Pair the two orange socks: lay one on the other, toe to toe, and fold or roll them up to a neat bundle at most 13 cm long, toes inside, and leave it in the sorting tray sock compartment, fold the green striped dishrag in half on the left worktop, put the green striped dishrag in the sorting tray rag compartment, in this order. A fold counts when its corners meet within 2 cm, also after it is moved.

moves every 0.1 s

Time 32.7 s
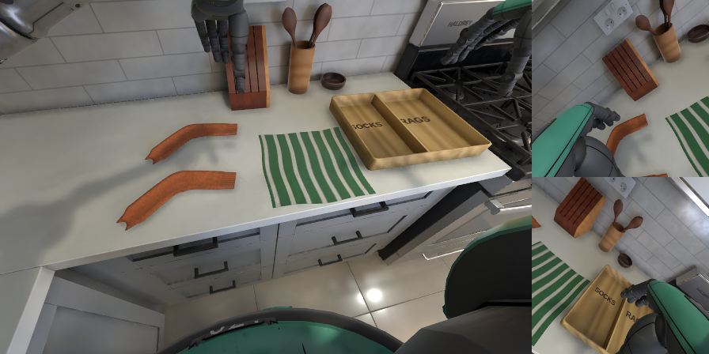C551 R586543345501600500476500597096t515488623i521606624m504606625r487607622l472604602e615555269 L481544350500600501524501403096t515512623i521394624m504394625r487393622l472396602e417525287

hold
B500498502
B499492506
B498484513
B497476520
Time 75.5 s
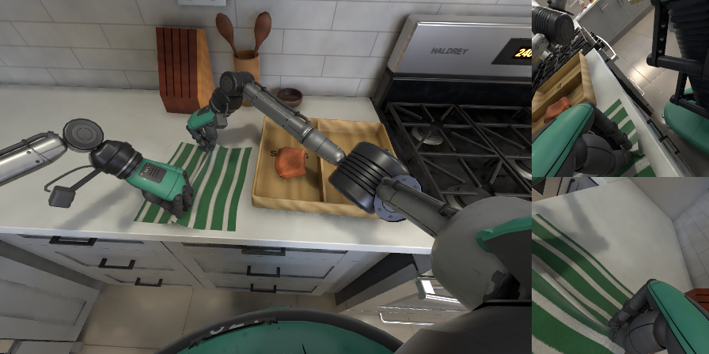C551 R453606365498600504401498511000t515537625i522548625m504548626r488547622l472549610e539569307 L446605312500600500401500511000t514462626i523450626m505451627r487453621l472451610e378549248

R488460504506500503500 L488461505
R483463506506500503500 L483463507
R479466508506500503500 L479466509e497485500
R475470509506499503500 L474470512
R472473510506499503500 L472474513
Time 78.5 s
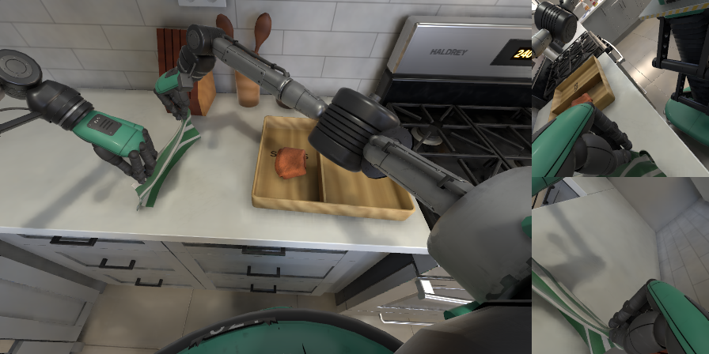C551 R439588373494599512401492511000t515537625i522548625m504548626r488547622l472549610e528550313 L432588321500600499401500511000t514462626i523450626m505451627r487453621l472451610e377543251

R533522496496500498500 L533522495501501500500
R533522496496500498500 L533521495
R532522496496500498500 L532521495
R531522497496501498500 L532522495e508508510
R530523497496501497500 L530523495500500500500
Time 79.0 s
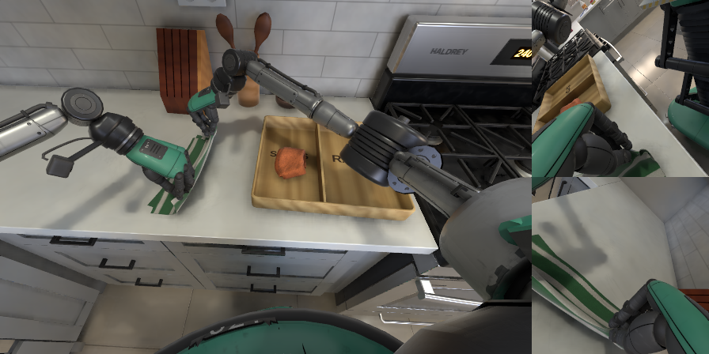C551 R456600371497600505401497512000t515537625i522548625m504548626r488547622l472549610e543559313 L449599318500600500401500512000t514462626i523450626m505451627r487453621l472451610e381548255

R528523497496500498500 L528522496
R525522497497500498500 L525522496
R522519497498500499500 L522519496
R519515497t502521492 L519515497
R513509499499500500500t502514495i498498499m500500499r499506500l499505500 L513509498t502487494i498504498m499501497r500495501l499495500
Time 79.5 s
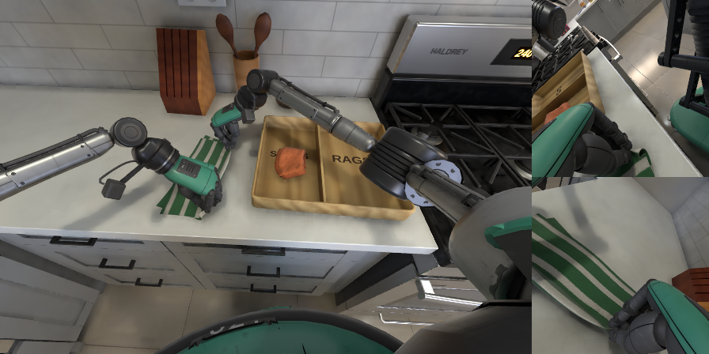C551 R469611369500600501401500512000t515537625i522548625m504548626r488547622l472549610e552565310 L462610317500600500401500513000t514462626i523450626m505451627r487453621l472451610e386554260

R507504499t501499498i500511501m500512500r500510500l499512501 L507505499t501502498i499491500m499488500r500485501l499488501
R502501500t501490500i500518502m500518500r499519500l500522500 Lt501512499i499488499m500484499r500483501l500482500
Rt501487500i500519500m500515500r500514500l501516500 Lt501515500i499483500m501486499r501489500
Ri499513499m500510500r501509500l501508499 Lm500490499r501490499l501494499
R500499499i499505499r501506500l501503499 L500499500t500505500i500493500l501495499
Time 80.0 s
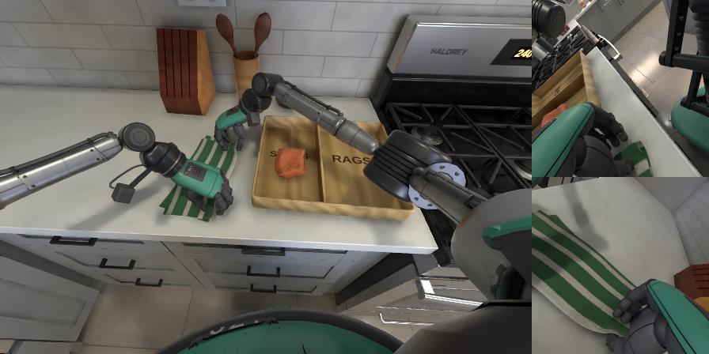C551 R471612369500600500401500512025t515527624i521568626m504566625r487565622l472569610e553565310 L464611317500600500401500512025t515474624i521433626m504434625r488436622l472433610e386554260

R501496499t500499500 L501496500i500499500
R501492500 L501492499
R501485500 L501485499
R502480499 L501481500
R502482499 L502482500
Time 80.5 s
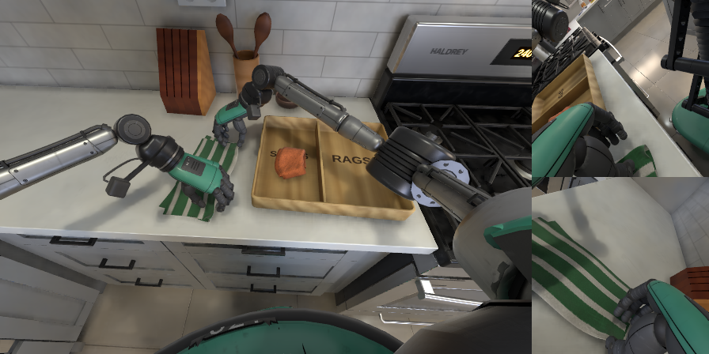C551 R471606369500600500401500512028t515525624i521569625m504568625r488569622l472571609e555564311 L464606316500600500401500512028t515475624i521432626m504431625r488431621l472430609e386553260

R501488500 L501487500
R500494500 L501493500
R500497500
hold
hold
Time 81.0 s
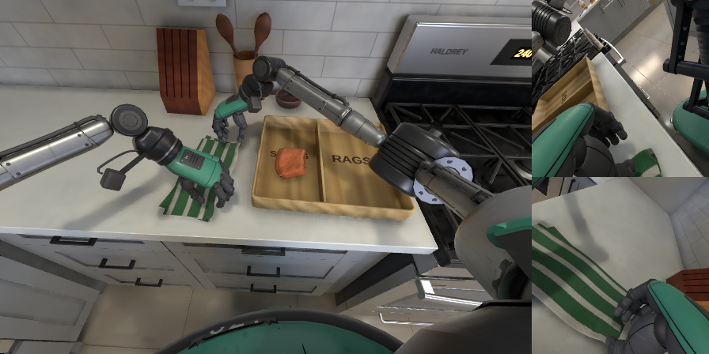C551 R471603369500600500401500512028t515525624i521569625m504568625r488569622l472571609e555563311 L465602317500600500401500512028t515475624i521432626m504431625r488431621l472430609e386552261

R494500502500500502500 L494500500500500498500e497498497
R486500505501500504500 L486500502499500496500e493498492
R475501508501501508500 L474502505499500492500e491501486
R466502511502501511500 L466503506499500489500
R462504512502500512500 L461505507498500487500
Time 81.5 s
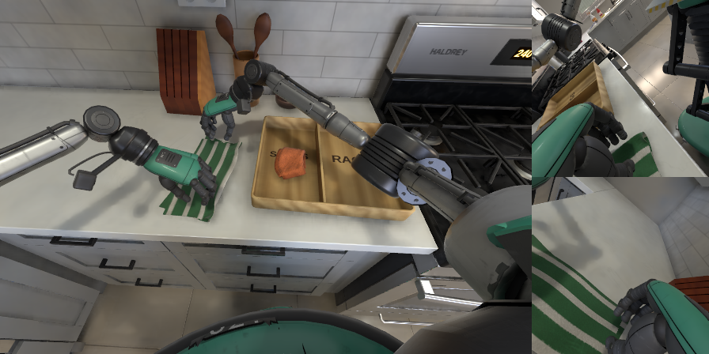C551 R459604373487599502402487513028t515525624i521569625m504568625r488569622l472571609e548563311 L454603318513599499402513513028t515475624i521432626m504431625r488431621l472430609e382552256

R461507512502500513500 L461507507498501487500
R461509513502501513500 L462508507498501488500
R464511513502501512500 L464509506498500489500
R472509509502500509500 L473508505499500491500
R481506505502500506500 L482506503499500494500
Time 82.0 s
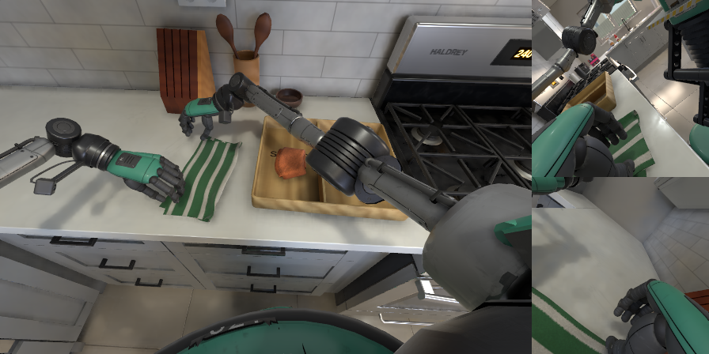C551 R441608379468595504406468513028t515525624i521569625m504568625r488569622l472571609e527559309 L437607321533594496406533513028t515475624i521432626m504431625r488431621l472430609e381556250

R491503502 L492503501
R498501501
hold
hold
R500500500500501501500 L500500500
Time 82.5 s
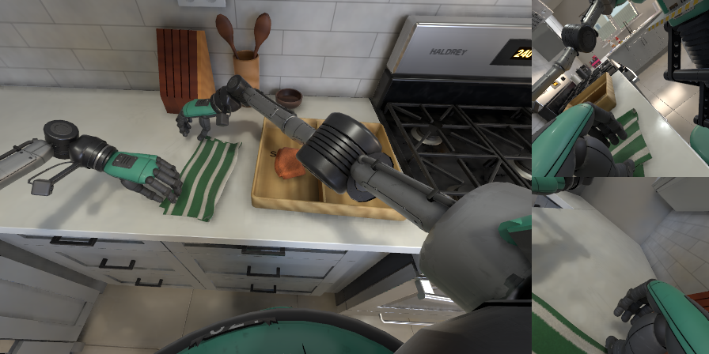C551 R440608380467594505407466513028t515525624i521569625m504568625r488569622l472571609e523557308 L436608321534594495407534512028t515475624i521432626m504431625r488431621l472430609e381557251

R501504502500506501500 L500503500
R502508504500512500500 L500507501
R502510505500515500500 L500510501
R502510504500515501500 L500510501
R501507502500510501500 L501506500
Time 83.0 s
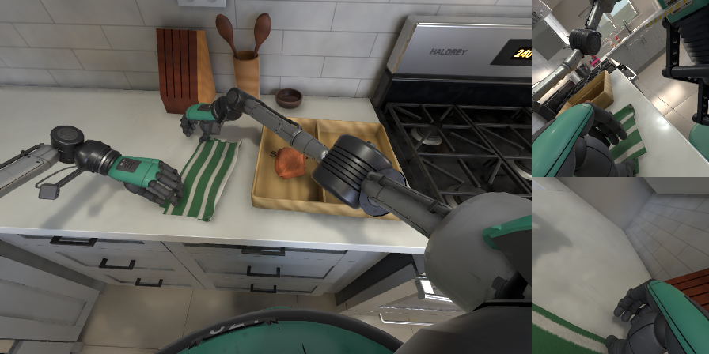C551 R440612382467594512412465533026t515527624i521569625m504568625r488569622l472571609e530566307 L436612322534594495407534512028t515474624i521432626m504431625r488431621l472430609e382559251

R500505501 L501503500
R500504500
R500503501t499496501
R501503503
R502503505t499495501 L500501500
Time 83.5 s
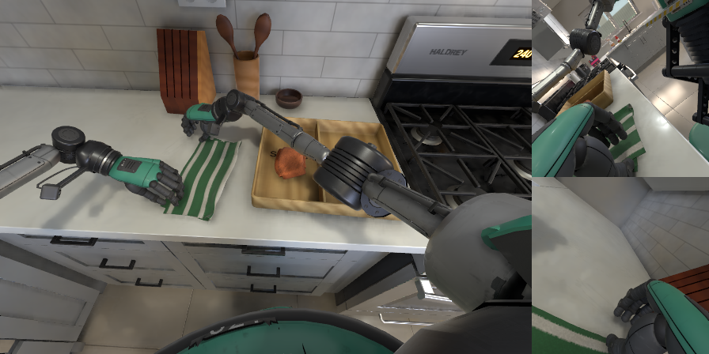C551 R441612383467594512413465534026t516528624i521569625m504568625r488569622l472571609e531566307 L436612322533594495407534513027t515473624i521432626m504431625r488431621l472430609e383559252

R503503507 Lt501502501
R504503508t498494501 Lt501502501
R505503508
R504503508t496494501 Lt501503501
R503503506t496493501
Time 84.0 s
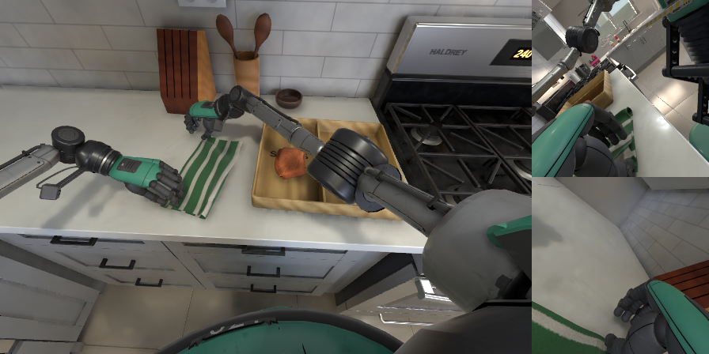C551 R442612386467594512413465534026t517527624i521569625m504568625r488569622l472571609e528563308 L436612322533594495407534513027t515473624i521432626m504431625r488431621l472430609e382559252

Rt495493501
R502503502t495493500 Lt501504501
hold
Rt495493500
Rt495493501 Lt502504500
L500501500
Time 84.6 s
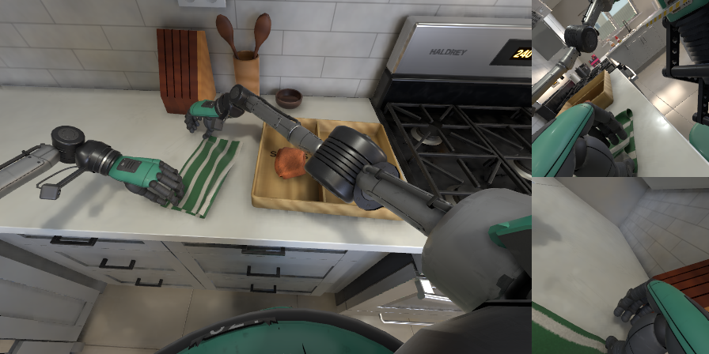C551 R442612387467594512413465534028t515525624i521569625m504568625r488569622l472571609e527562308 L436612322533594495407534513027t515474624i521432626m504431625r488431621l472430609e382559252

R502500501t495494501 L499498500t502504500
R502496501 L499494500500501500500t502504501
R502489500500499499500 L499488501501501501500
R503483499500499497500t499499500 L501483501501501502500t499499500
R508482496498498493500t503504500 L506482499501503506500t499497499
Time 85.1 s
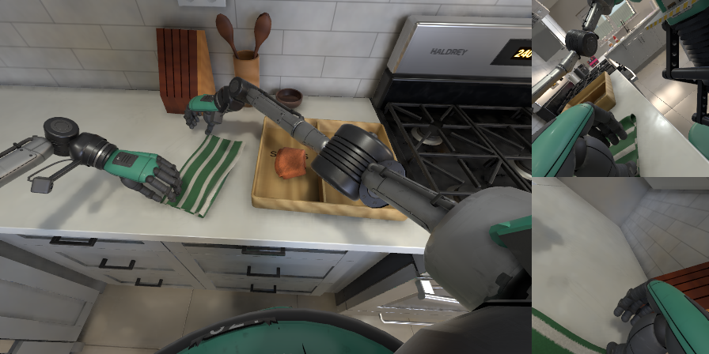C551 R443607386470595512411468533034t511520625i521569625m504568625r488569622l472571609e530562308 L436607322531595496406531514030t516477625i521432626m504431625r488431621l472430609e382557251

R514485493496497490500t504505500 L512486498502504510500
R523489489496496488500 L521490498503505512500
R532494485496497487500 L527494498503505512500
R537498483496497488500 L531496498502505511500
R539499482496497490500 L532497498502504510500
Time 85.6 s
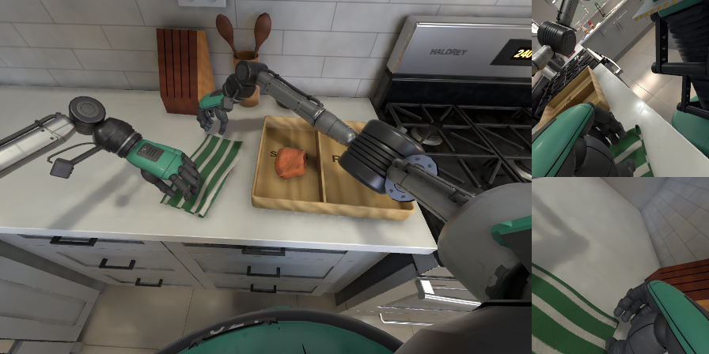C551 R459604379490599504405490530029t515524625i521569625m504568625r488569622l472571609e542561311 L447603321510599498403511524028t516475624i521432626m504431625r488431621l472430609e383554256

R538500482497497492500 L531499497502504509500e509495516
R535500482497498493500 L528500497502503507500
R527501486497499495500 L521500498501502505500
R518500491498499497500 L514500499
R509501495499499498500 L506499500500501501500
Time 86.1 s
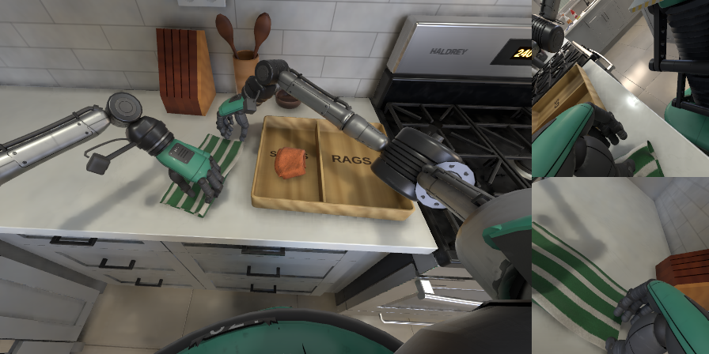C551 R473604372500600501404500527029t515524625i521569625m504568625r488569622l472571609e556564310 L458603320500600500404501528028t516475624i521432626m504431625r488431621l472430609e387552263

L502500499
hold
hold
R500500500 L500501500
R502507499501500502500 L501508500
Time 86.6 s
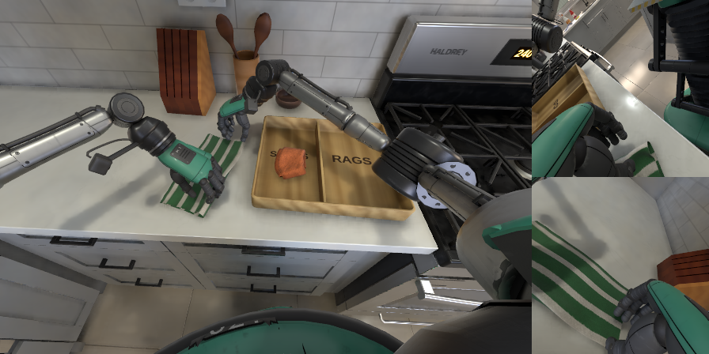C551 R474604372500600500404500527029t515524625i521569625m504568625r488569622l472571609e557564310 L459603320500600500404500528028t516475624i521432626m504431625r488431621l472430609e388553263

R505515498501500504500 L503516499501500501500
R508522497502500506500 L504522498501500502500
R508522497502500507500 L505524498501500503500
R506518498502500505500 L503519498
R503512499501500503500 L502511499
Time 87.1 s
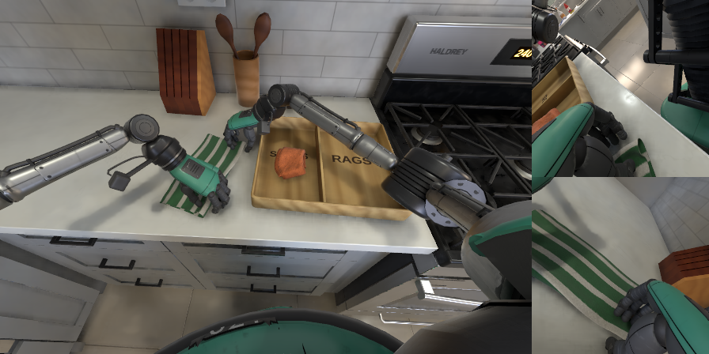C551 R476613371491599504404490527029t515524625i521569625m504568625r488569622l472571609e562571306 L460613320497600501404497528028t516475624i521432625m504431625r488431621l472430609e390556264

R501507499 L500506500
Rt500504500i500497500m500497500r500497500l500497500 L499505500t499498500i500502500m500502500r500502500l500503500
R499505501t501506500i500495500m500495500r500495500l500495500 L497504501t499496500i500504500m500505500r500504500l500505500
R498505502i500495500m500495500r500495500l500495500 L496503501t500496500
R496505502t501507500i500495500m500494500r500495500l500495500 L495503502t500496500i500505500m500505500r500504500l500505500
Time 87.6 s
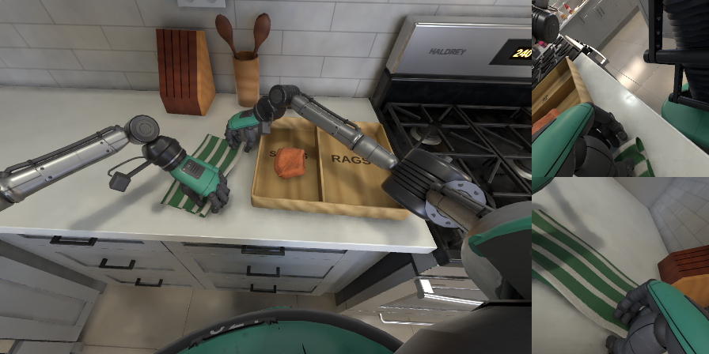C551 R476613371490599504404490527022t515527625i521564625m504563626r488564622l472566609e562571306 L460613320498600501404497528022t515472624i521434626m504436625r488434621l472434609e389557264

R495504501t500508499i500495500m500495500r500495500l500495500 L494503502t500496500i500506500m500505500r500504500l500505500
R494504501t500508499i500495500m500494500r500495500l500495500 L493503502i500506499m500505500r500504500l500505500
R495503502t500508499i500494500m500494500r500494500l500495500 L493503502t500497500i500507499m500505500r500504500l500505500
R495502502i500494500m500494500r500494500l500495500 L494503502t500497500i500507499m500505500r500504500l500505500
R495502501t500506500i500494500m500494500r500494500l500495500 L495502502t500497500m500505500r500504500l500505500
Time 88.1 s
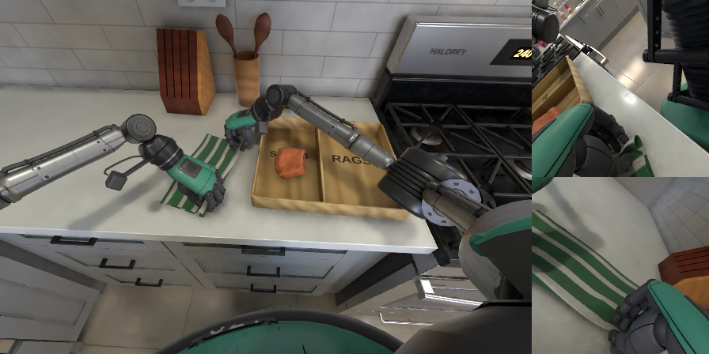C551 R474614371490599503404490527005t515535625i521556626m504554626r488556622l472558609e560571306 L458613320498600501404497528009t515466624i521440625m504443625r488441621l472442609e389556263

R496502501t500505500i500494500m500494500r500494500l500495500 L495502502t500497501i500505500m500505500r500504500l500505500
R496502501t500506500i500494500m500494500r500494500l500495500 L495502502t500497501i500505500m500505500r500504500l500505500
Rt500507499i500493498m500495499r500494500l501495500 L496502501t500497501i500505500m500505500r500504500l501505500
R498503501t500508499l501495500 Lt500496500i500507500m500506500r500504500l501505500
Rt501508499 Lt500494500i500507499m501507499r500504500
